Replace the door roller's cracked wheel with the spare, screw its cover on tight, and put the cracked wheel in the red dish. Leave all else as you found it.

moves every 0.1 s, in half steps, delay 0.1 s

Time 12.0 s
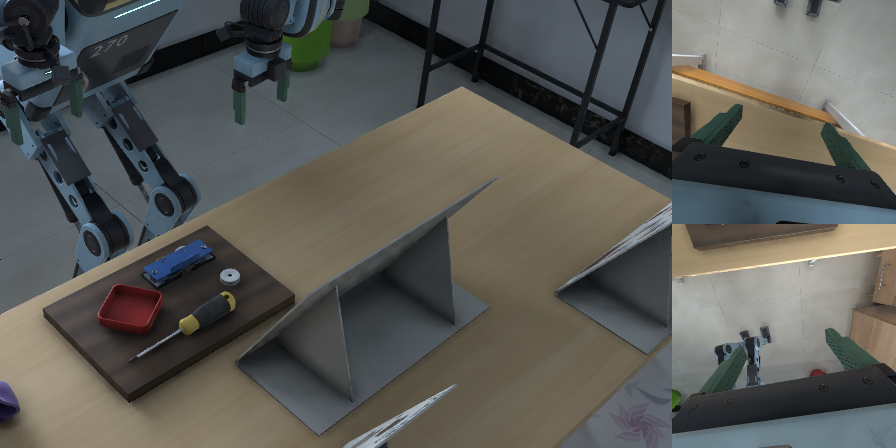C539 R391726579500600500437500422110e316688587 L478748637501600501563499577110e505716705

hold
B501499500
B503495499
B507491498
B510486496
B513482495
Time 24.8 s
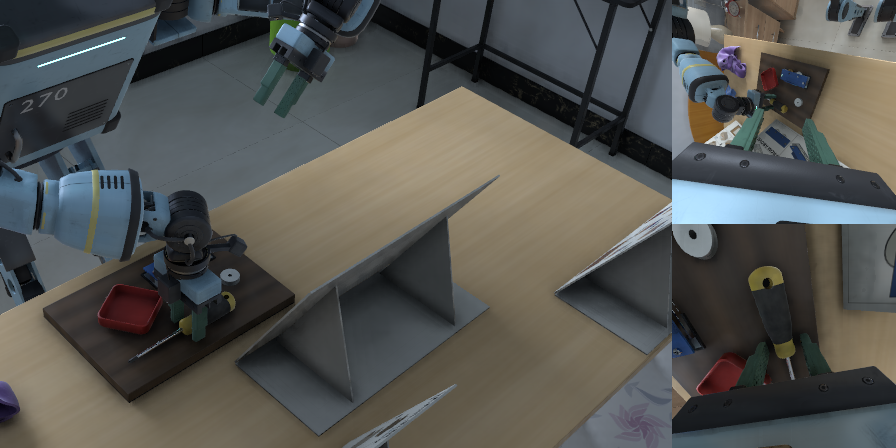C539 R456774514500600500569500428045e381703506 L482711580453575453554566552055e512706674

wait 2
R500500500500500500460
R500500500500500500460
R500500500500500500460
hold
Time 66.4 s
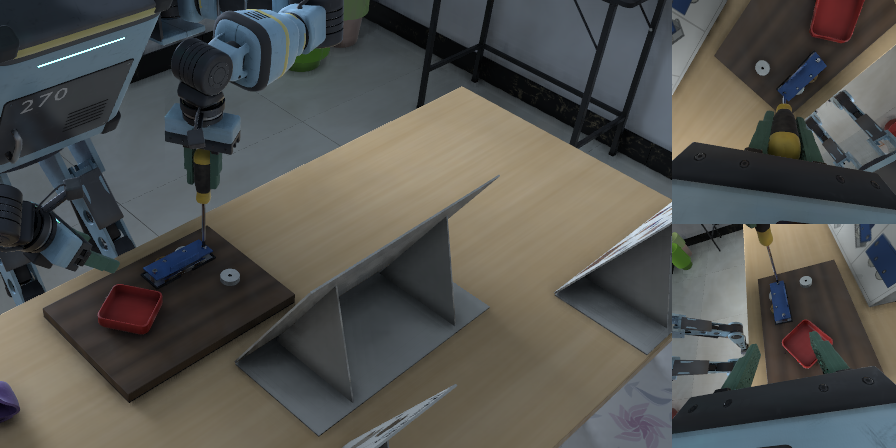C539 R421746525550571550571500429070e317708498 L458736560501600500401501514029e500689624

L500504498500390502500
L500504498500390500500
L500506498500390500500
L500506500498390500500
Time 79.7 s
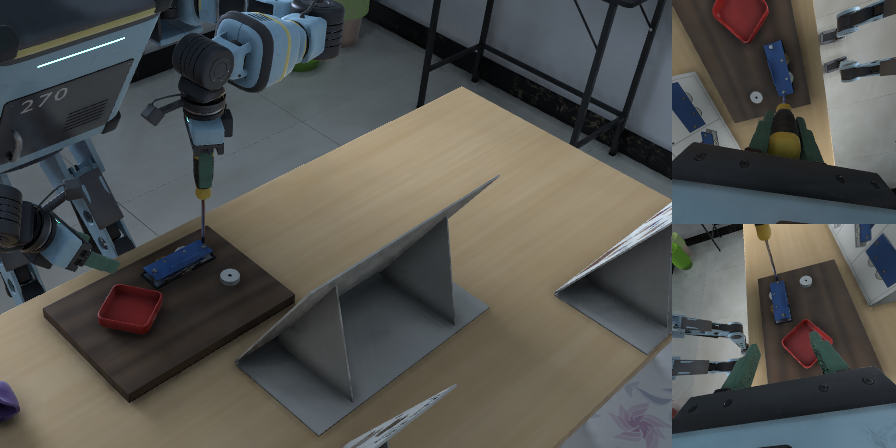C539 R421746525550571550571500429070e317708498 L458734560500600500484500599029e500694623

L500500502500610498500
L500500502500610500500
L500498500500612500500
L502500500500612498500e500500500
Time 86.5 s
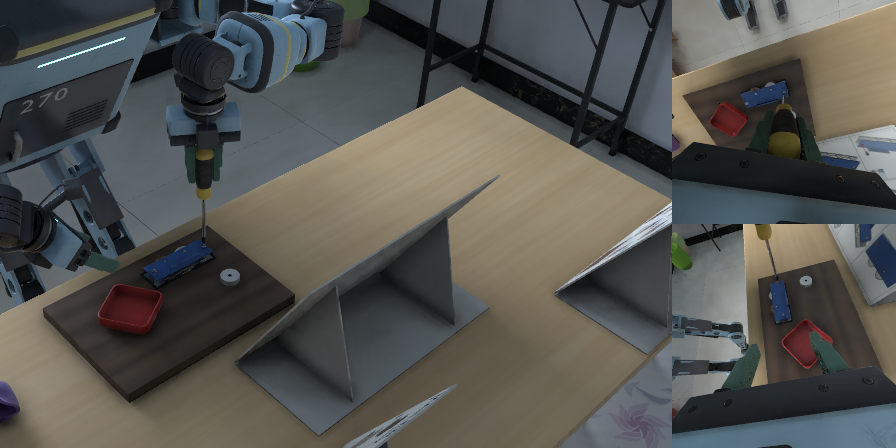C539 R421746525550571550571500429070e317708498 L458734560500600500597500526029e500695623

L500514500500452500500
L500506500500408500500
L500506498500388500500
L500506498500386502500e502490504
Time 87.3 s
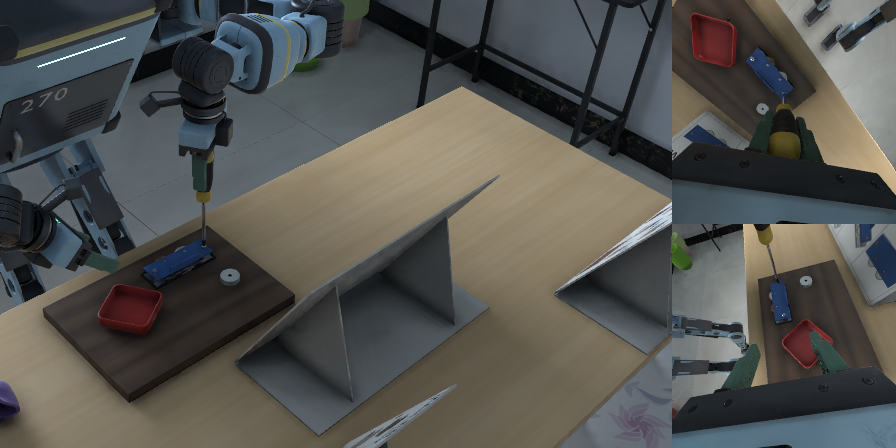C539 R421746525550571550571500429070e317708498 L458736560500600500497500600029e500693623

L500506500500384502500
L500506500500384502500e500490502
L500506498500386500500
L500506498500386500500
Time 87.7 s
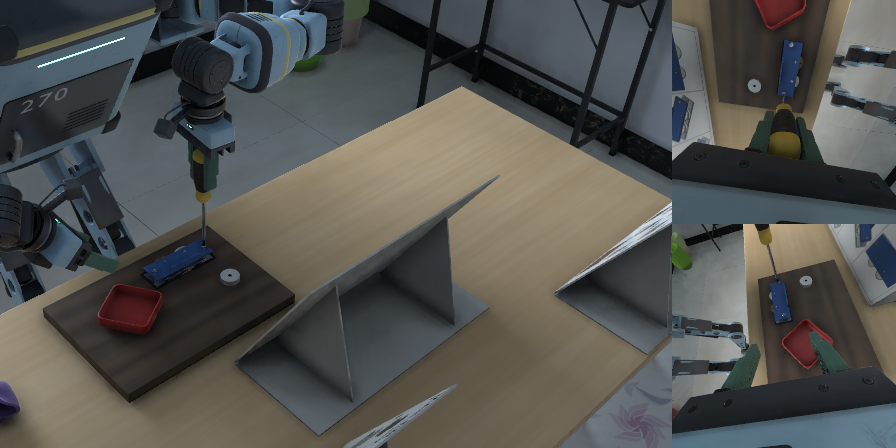C539 R421746525550571550571500429070e317708498 L458736560500600500421500561029e500691624

L500506498500386500500
L502506500500384502500e500490502
L502506500500384502500
L500506500500384500500
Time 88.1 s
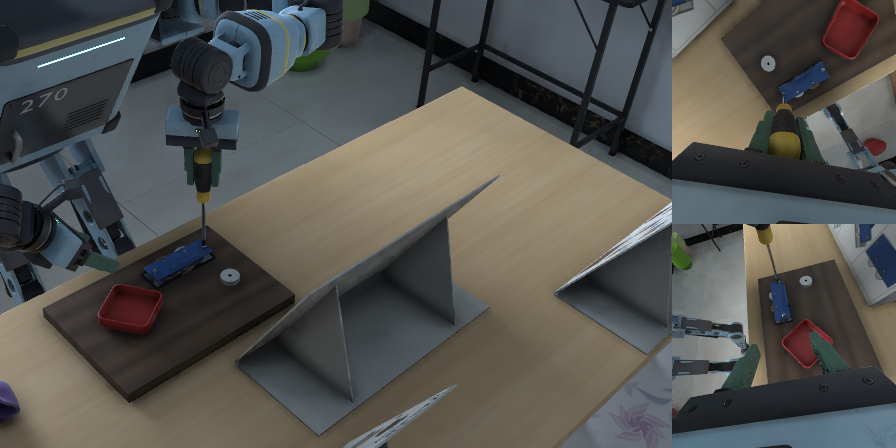C539 R421746525550571550571500429070e317708498 L458736560500600500400500490029e500689624

L500506500500386500500
L500506500500386500500e498486502
L500506500500386500500
L500504498500384500500
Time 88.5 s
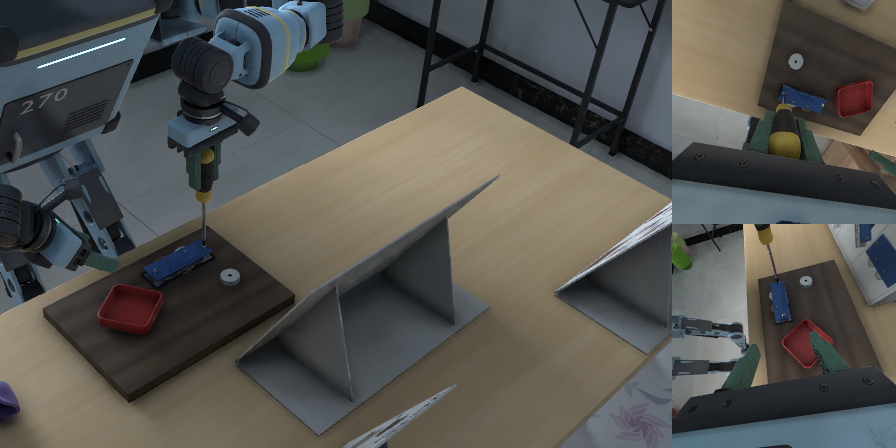C539 R421746525550571550571500429070e317708498 L458736560500600500444500417029e500687624

L502504498500384500500e498486502
L502502500500396500500
L500494500500442500500
L500486500500500500500
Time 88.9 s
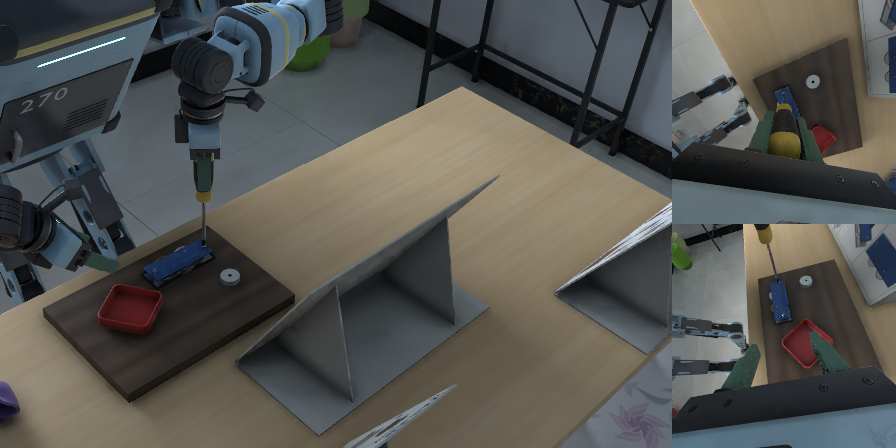C539 R421746525550571550571500429070e317708498 L458736560500600500524500403029e500684625

L500488498500556500500
L500496500500594500500
L500500500498608500500
L500498498498612498500e502508500
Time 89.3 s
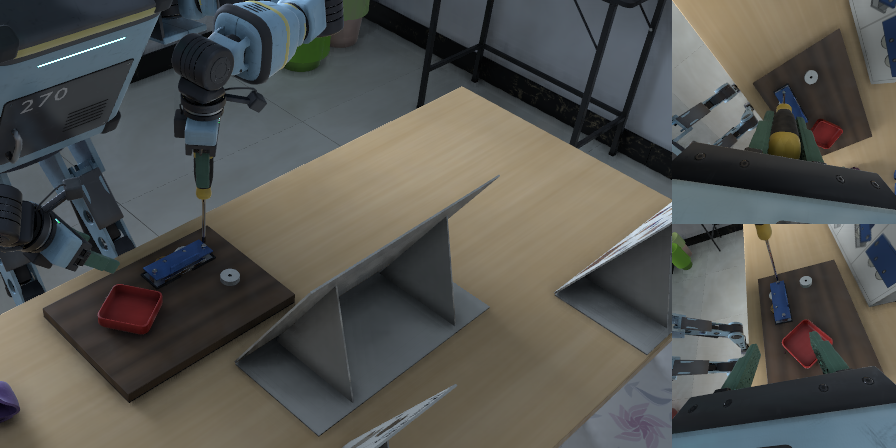C539 R421746525550571550571500429070e317708498 L458734560500600500480500402029e500685625

L500498500498610498500
L498500500500610500500
L500502500500610500500
L500500498500612498500
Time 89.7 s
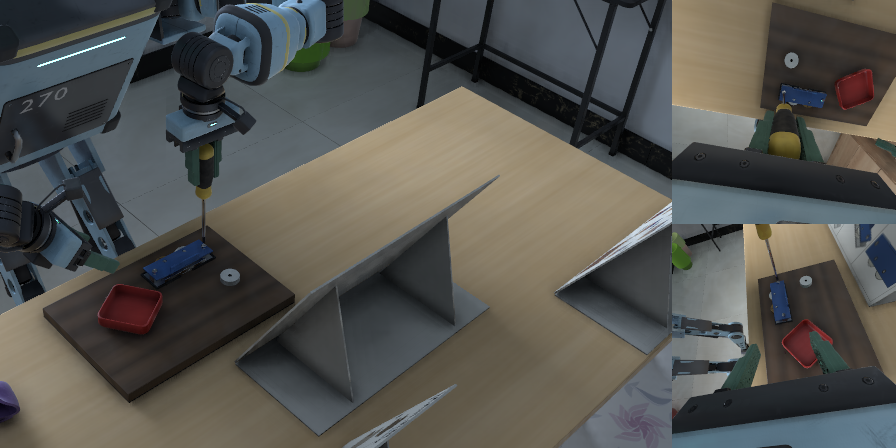C539 R421746525550571550571500429070e317708498 L458734560500600500419500441029e500687624

L500500500500612498500
L498500500500610500500e500506498
L500498500498612500500
L500498502498612500500
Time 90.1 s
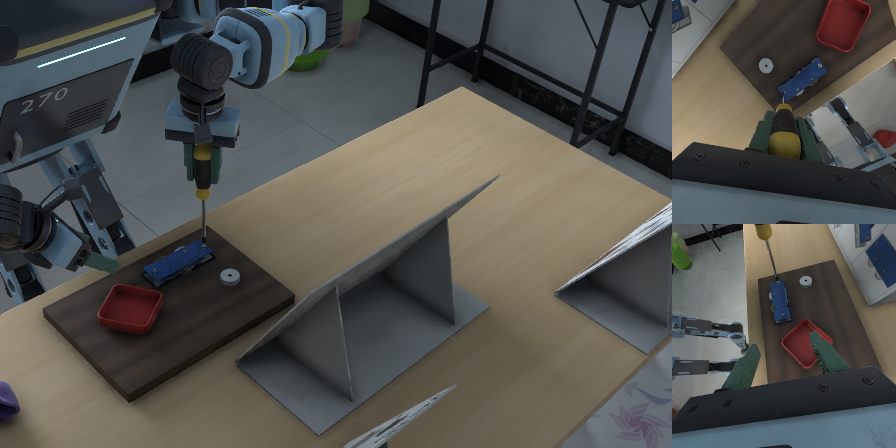C539 R421746525550571550571500429070e317709498 L458734560500600500403500522029e500690623

L500498502500612500500
L500502500500612498500
L498500500500612498500e500504500
L498500502500612500500
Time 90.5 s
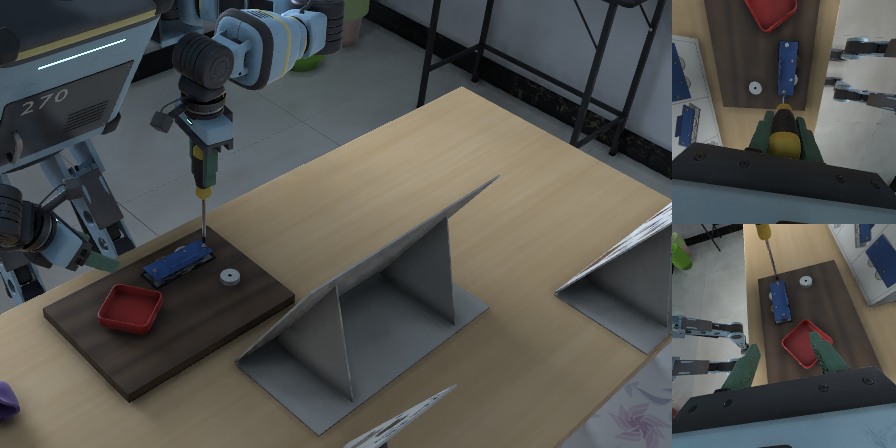C539 R421746525550571550571500429070e317709498 L458734560500600499453501588029e500693623

L500500500500612500500
L502502500500610500500
L500498500500612498500
L500500500500612498500
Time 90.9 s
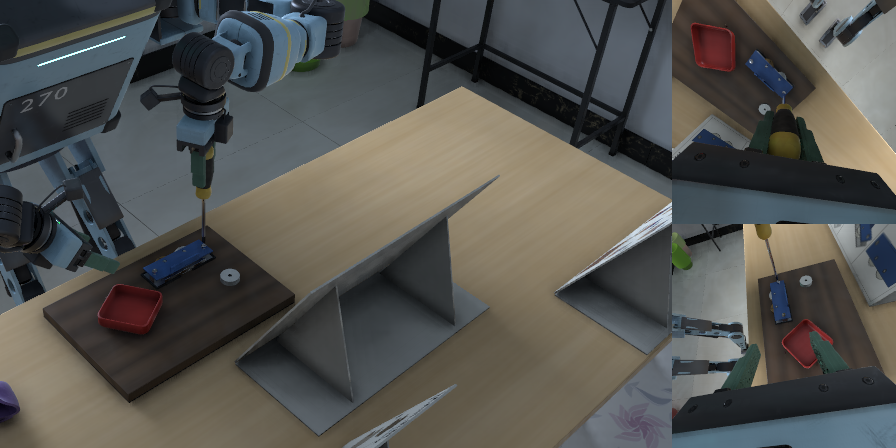C539 R421746525550571550571500429070e317708498 L458734560499600500536501593029e500694623

L500500500500612500500
L502500500500602500500
L502500500500564500500
L500500500500522500500
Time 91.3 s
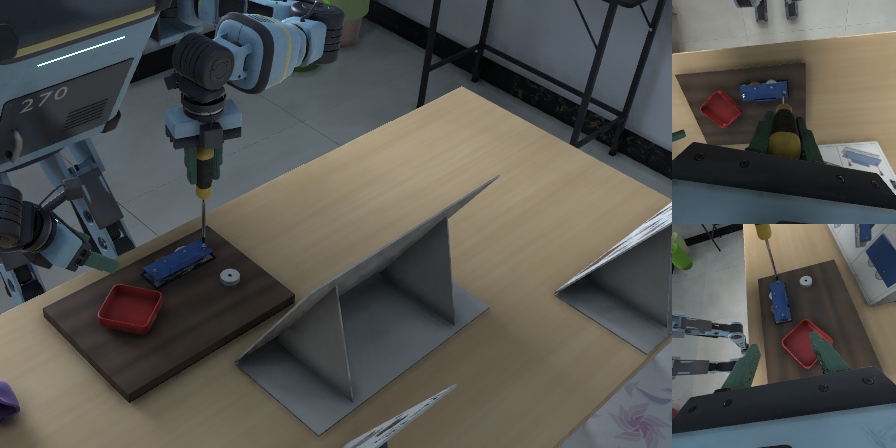C539 R421746525550571550571500429070e317708498 L458734560500600500593500536029e500696622

hold
hold
hold
L500508500
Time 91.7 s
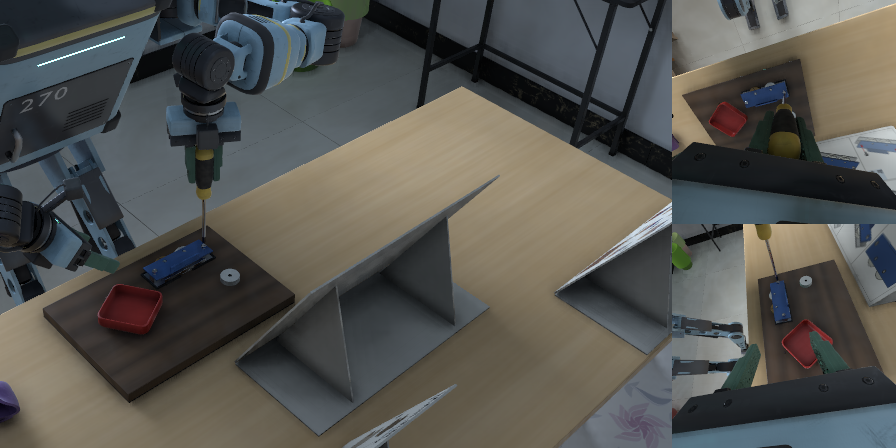C539 R421746525550571550571500429070e317708498 L458734560500600500596500527029e500697622

L500516500500492500500
L500512500500456500500e502498502
L500504500500418500500e504488506
L500502500500400500500
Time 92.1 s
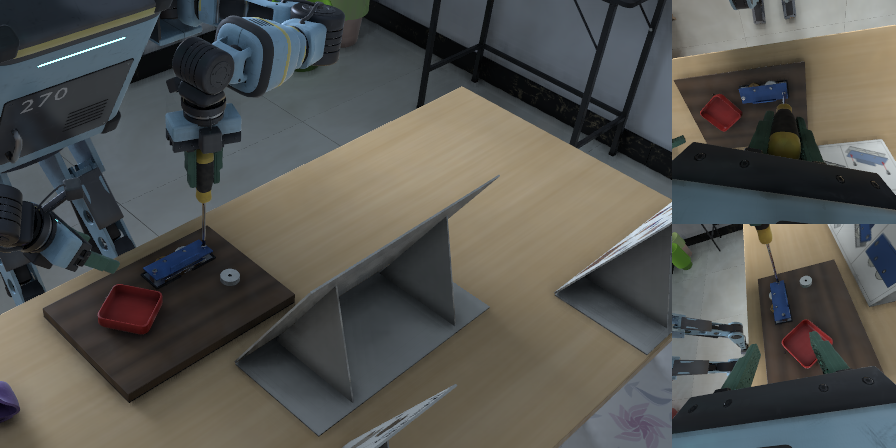C539 R421746525550571550571500429070e317708498 L458736560500600500583500556029e500696623

L500502500500396500500
L500502500500396500500
L500502500500396500500
L500502500500396500500
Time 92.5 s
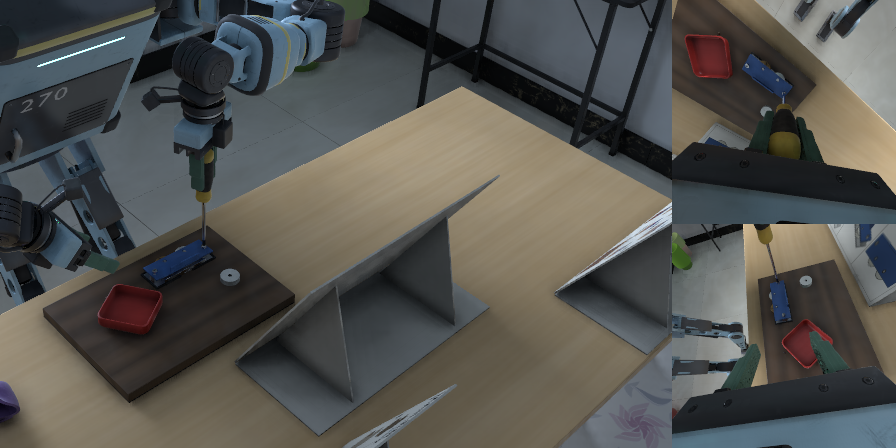C539 R421746525550571550571500429070e317708498 L458736560500600500527500596029e500695623

L500502500500396500500
L500502500500398502500
L500502498500398502500e502488504
L500502498500396500500
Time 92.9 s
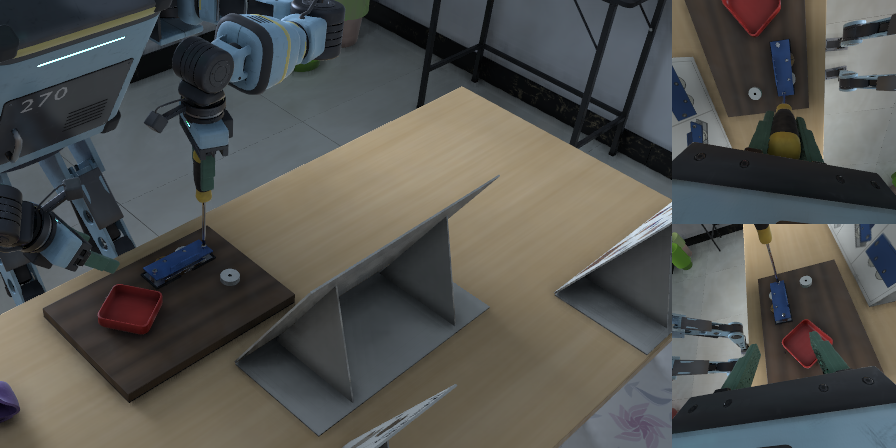C539 R421746525550571550571500429070e317708498 L458736560500600499451500587029e500694623

L500502498500396500500
L500502500500396500500
L500502500500396500500
L500502500500398500500
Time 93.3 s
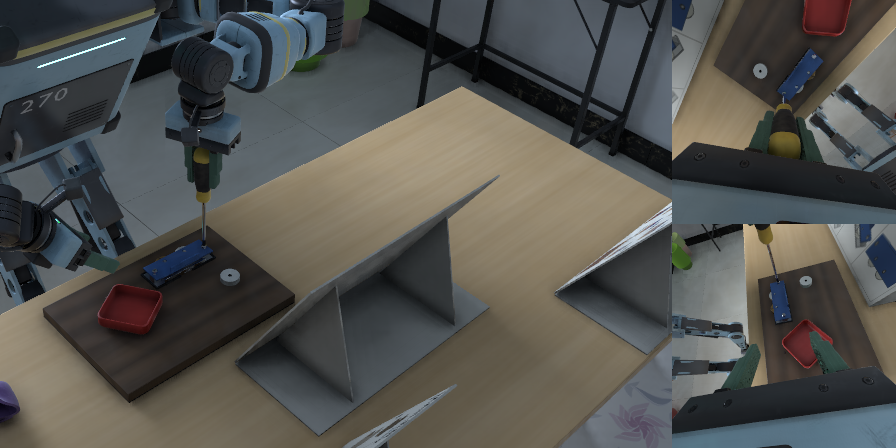C539 R421746525550571550571500429070e317708498 L458736560500600500401500516029e500692624

L500502500500398500500
L500502500500396500500e498486500
L500502500500396502500
L502502500500396502500
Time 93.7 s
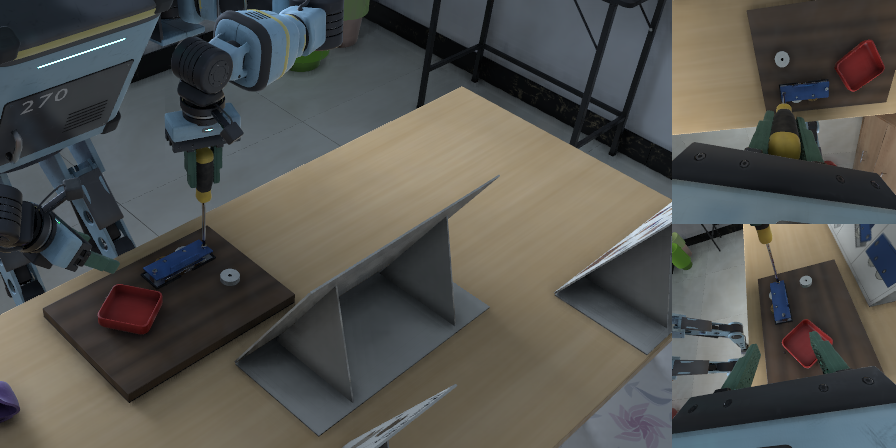C539 R421746525550571550571500429070e317709498 L458736560500600500419500441029e500689624

L500498500500402500500
L500484498500432500500
L500470498500464500500
L500476500500484500500
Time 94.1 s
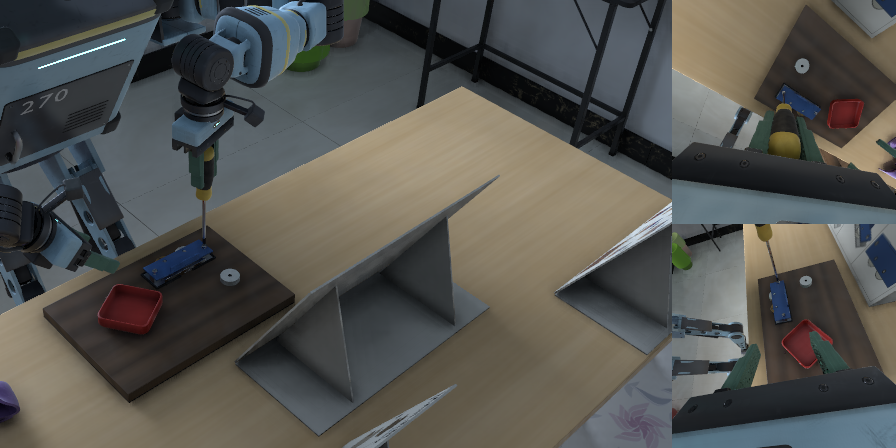C539 R421746525550571550571500429070e317709498 L458734560500600500459500409029e500688624

hold
hold
hold
L507498509
R502500500498500500460 L516494521
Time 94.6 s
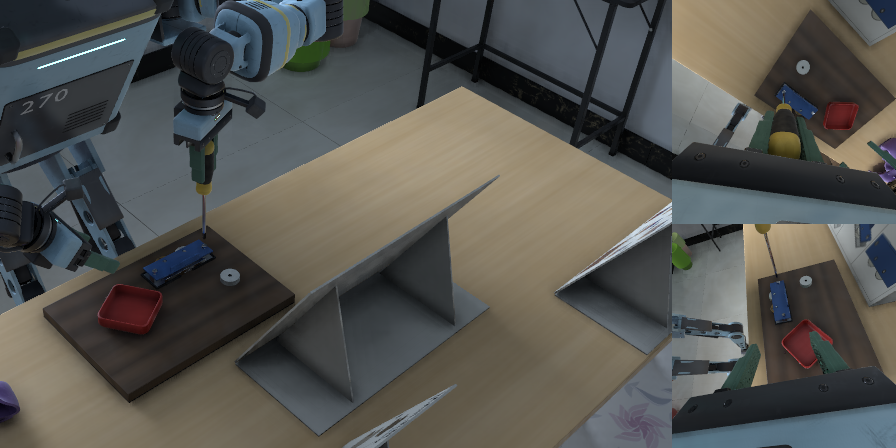C539 R421746525550571550571500429070e317709498 L459731561501600500462500407029e500686625

R510502507496500504460 L533490539500502500500
R519508515491500511460 L548486556e529492564
R538514531480500521473 L559484569500502500500e532492581
R555520544472500526500 L564484575
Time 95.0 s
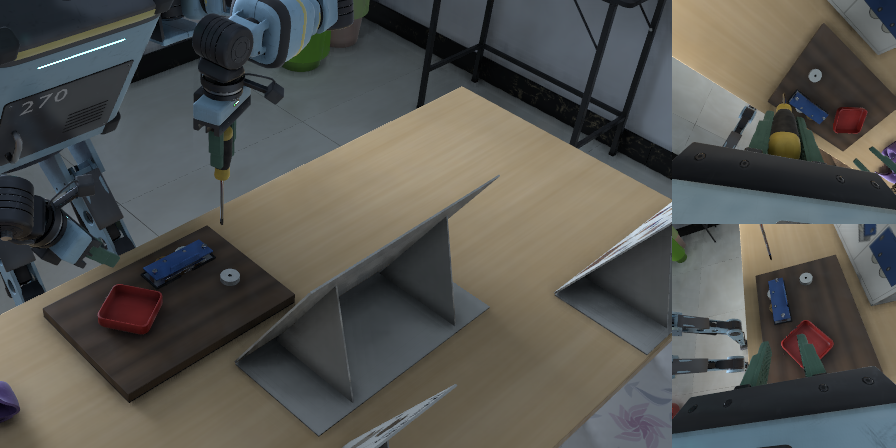C539 R425748528543579544571501429025e325707496 L468729572501600500461500408029e506685639

R564522551465502533500 L566482577500502500500
R570524556463502537500 L566482577
R572522558461500537500e678454528 L561484571502502500500
R570522558461500537500e675454550 L551486562502502500500
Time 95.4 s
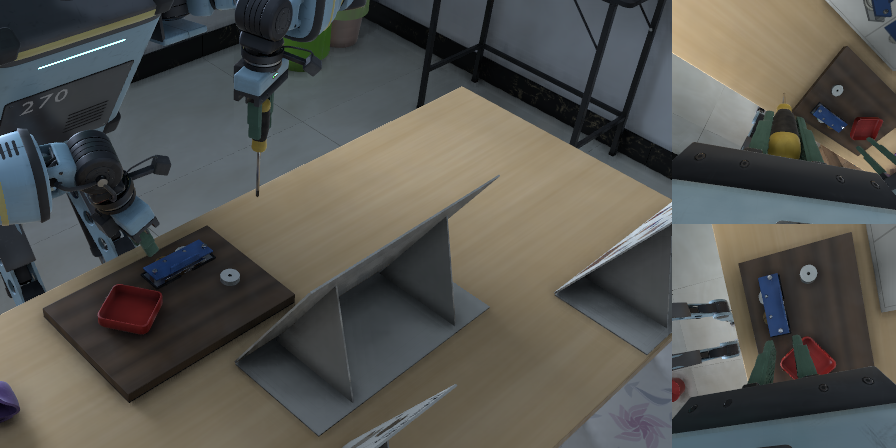C539 R438753539523594524571501429025e350703495 L481725588500600499460500408029e510686654

R560524551465500533500e654470562 L535490543
R547530542474500526500e618488561 L520494526
R526530522485500513500 L509496509
R510526507496500504500
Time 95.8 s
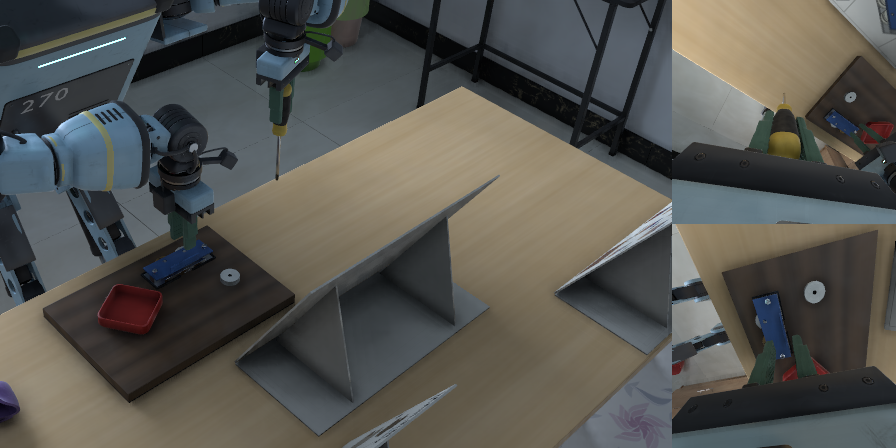C539 R451759549500600500570500429025e386696509 L488723596500600500459500409029e511687667

R498516500
R498504500
hold
hold
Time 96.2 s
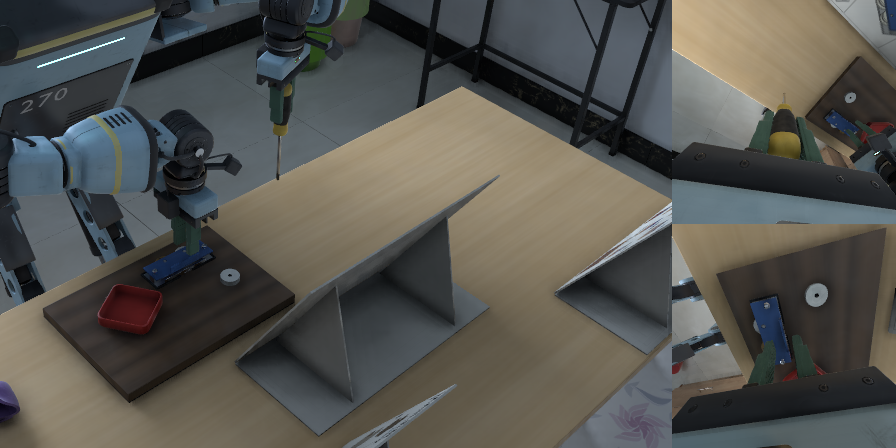C539 R451761549500600500570500429025e386698509 L488724596500600500459500409029e511687667

hold
R498510500
R498520500
R498528498500502500500
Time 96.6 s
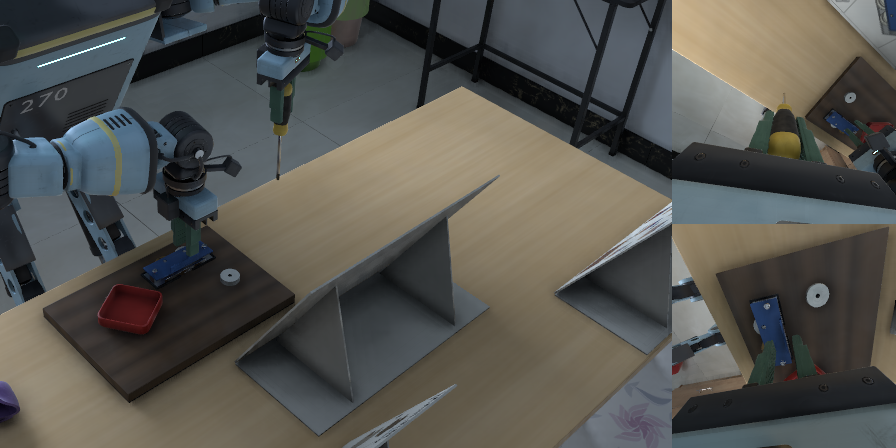C539 R450763549499600500570500429025e386698509 L488723596500600500459500409029e511687667

R498532498
R498530500
R500522500
R502510500
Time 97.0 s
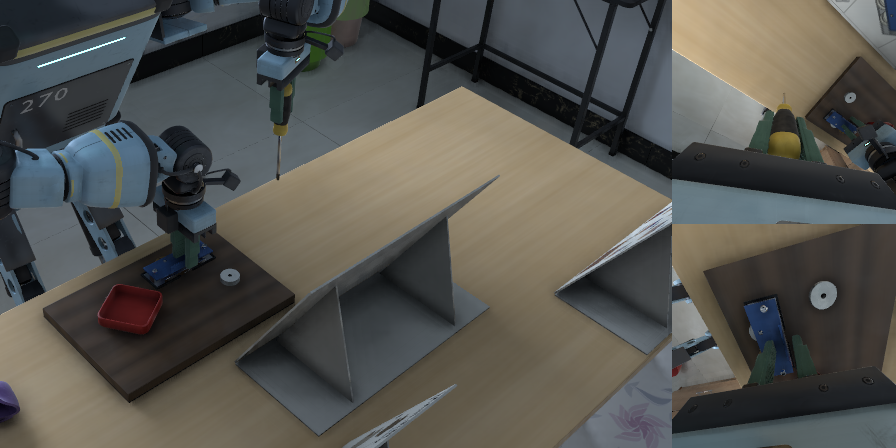C539 R450769549499600500570500428025e386702509 L488724596500600500459500409029e511687667

R500504500
hold
R500500500500500500475
R500500502
hold
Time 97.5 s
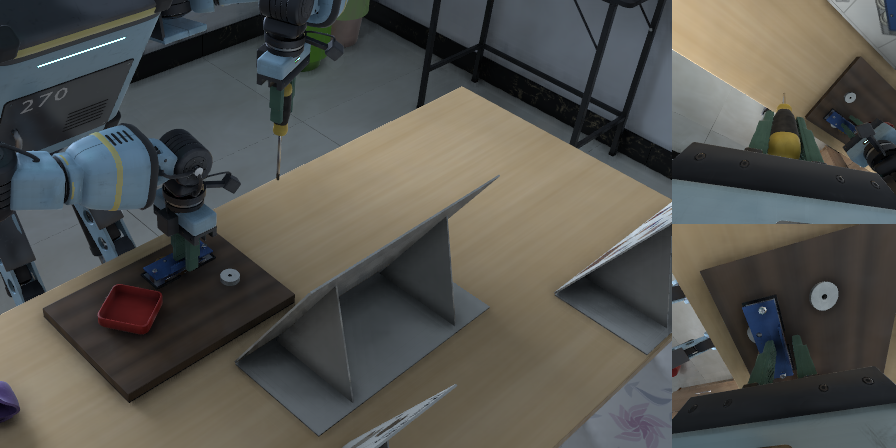C539 R450770549500600500570500428018e386703509 L488724596500600500459500409029e511687667

hold
hold
hold
R500496500
R500494500
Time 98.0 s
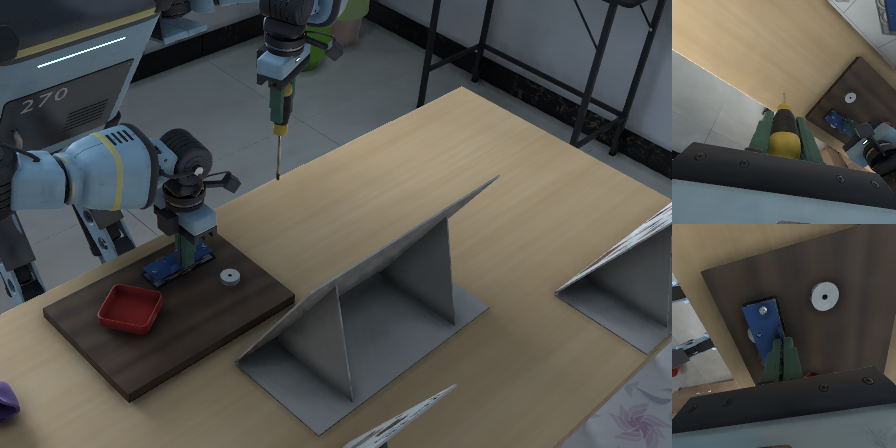C539 R450770549500600500570500428002e386703509 L488724596500600500459500409029e511687667

R500492500 L500498502
R500492500
hold
L500500500
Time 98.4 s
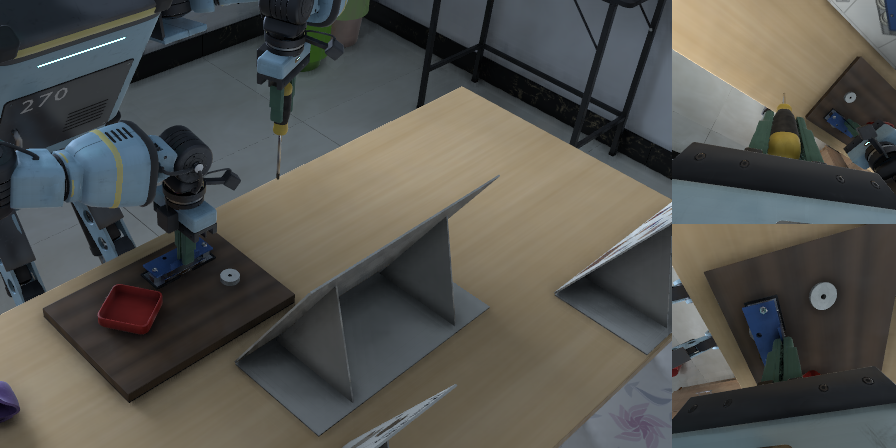C539 R450769549500600500570500428002e386702509 L488723596500600500459500409029e511687667

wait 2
R500488500
R500478496e498484498
R505476484e496480498
R512478471
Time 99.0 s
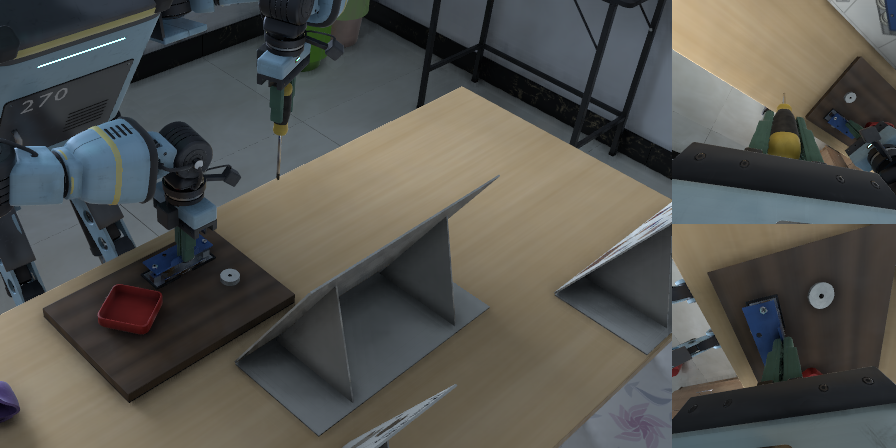C539 R450766549500600500570500428002e386700509 L488724596500600500459500409029e511687667

R522486452
R529498438
R531500432
R529500434
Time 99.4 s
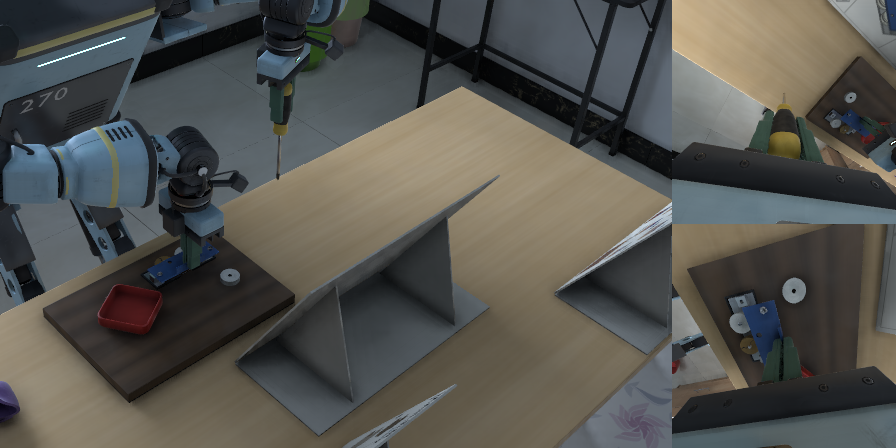C539 R456763537500600500570501428002e385700508 L488723596500600500459500409029e511687667

R527502436
R527508440e512502507
R519522459
R510536481
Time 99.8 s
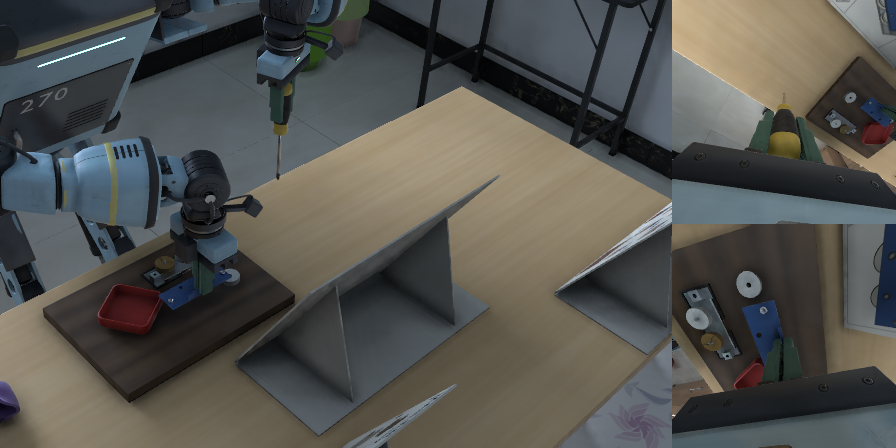C539 R461764524500600500570501428002e387701509 L488723596500600500459500409029e511687667

R502536494
R500526498
R500518500
R500514500
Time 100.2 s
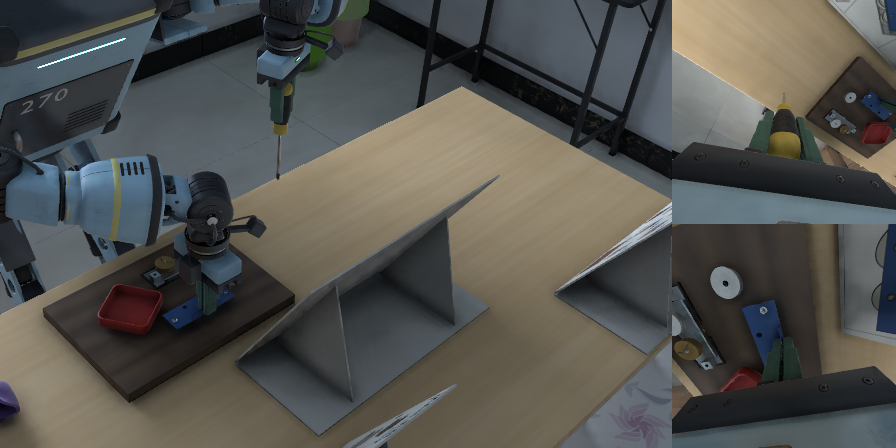C539 R463771522500600500570500428002e388704510 L488723596500600500459500409029e511687667

R500512500
R500510500
R500506500
hold
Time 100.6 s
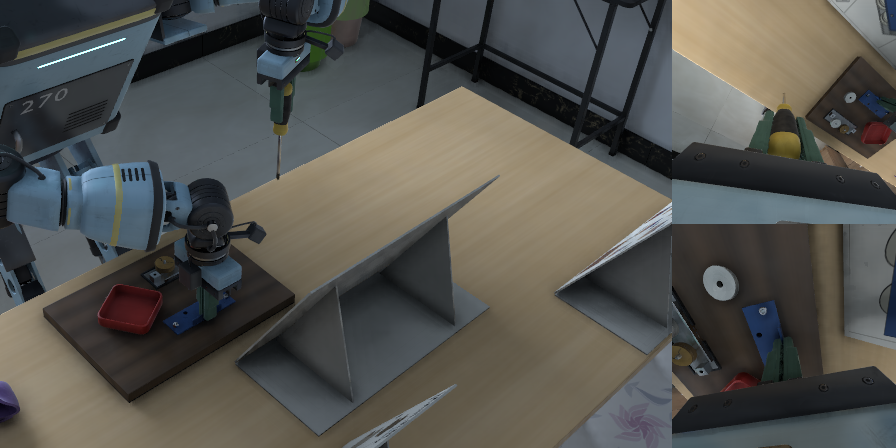C539 R463774522500600500570500428002e388706510 L488723596500600500459500409029e511687667

hold
R498502500500500500523
hold
hold
hold
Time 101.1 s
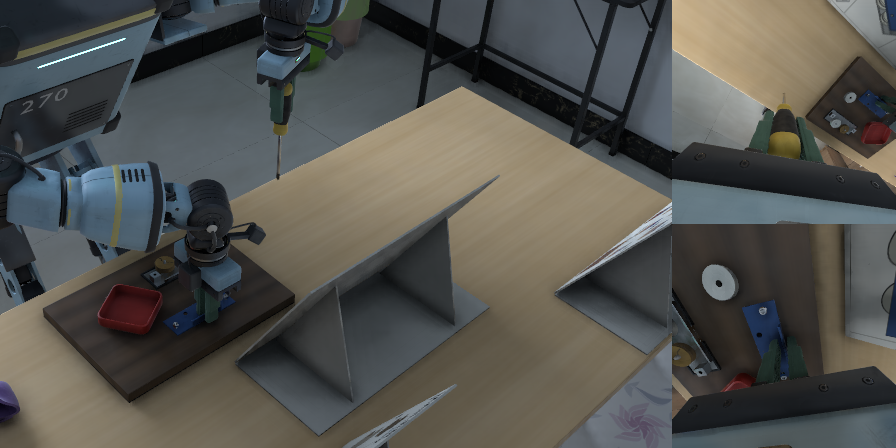C539 R463774522500600500570500428019e388706510 L488723596500600500459500409029e511687667

hold
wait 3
R500490500
R500476502500500500518
R495458510
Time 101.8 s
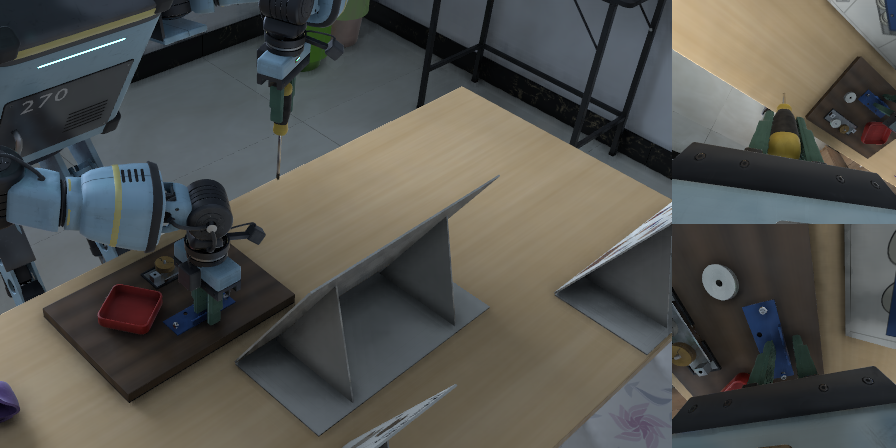C539 R462773522500600500570500428026e388705510 L488723596500600500459500409029e511687667

R486448521e489466491
R469464544e481470487
R451488566e475486484
R444500578e477494486
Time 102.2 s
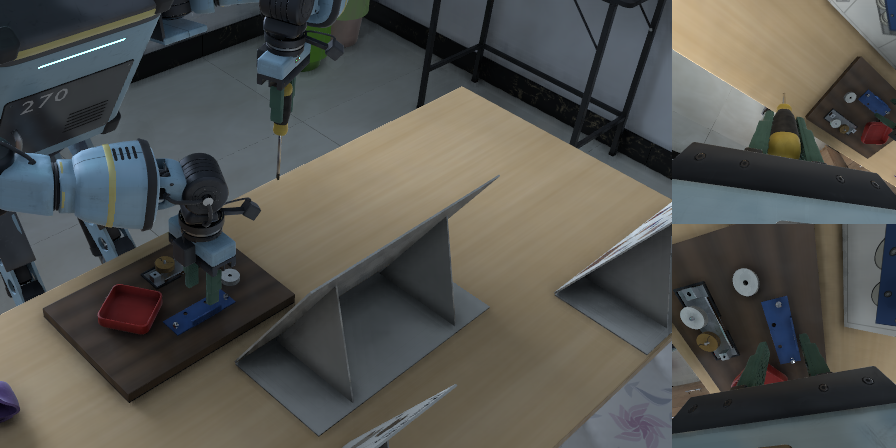C539 R459765527500600500570500428043e385700508 L488723596500600500459500409029e511687667

R444500578e485496491
R448502572e488496493
R455502561
R469502544
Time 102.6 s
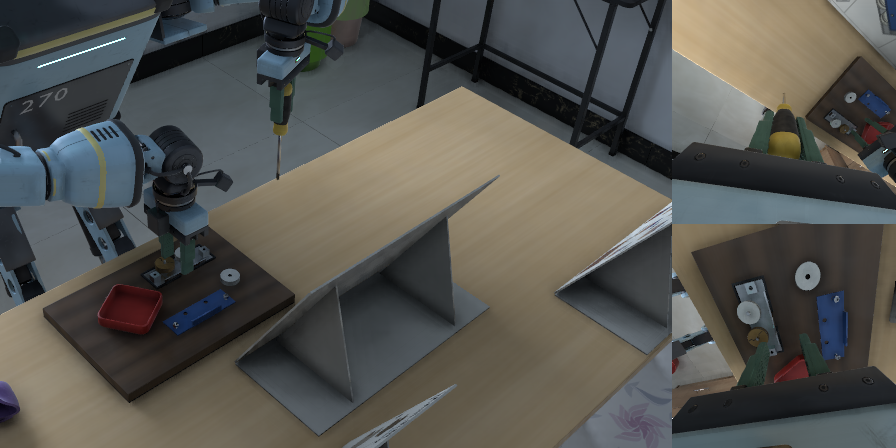C539 R446765544500600500570500428043e381699506 L488724596500600500459500409029e511687667

R482500527
R491500513
hold
hold
